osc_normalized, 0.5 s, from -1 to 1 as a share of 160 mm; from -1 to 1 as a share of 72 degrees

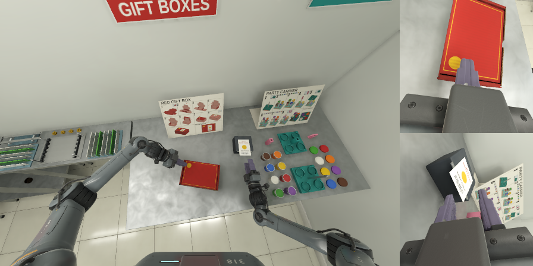R 387 -303 973, 96 0 -27, 26 -16 95, 40. L 373 96 1007, -20 -69 -70, -98 15 14, 0. Base. Head 0 66. Camera 219 0 1807, 41 0 -91, 0 -100 0

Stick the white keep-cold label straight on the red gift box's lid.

[0.041, -0.001, -0.040, -0.107, 0.113, 0.035, 0.15, 0.000, 0.000, 0.000, 0.000, 0.000, 0.000, 0.99, 0.000, 0.000, 0.000, 0.000, 0.000]
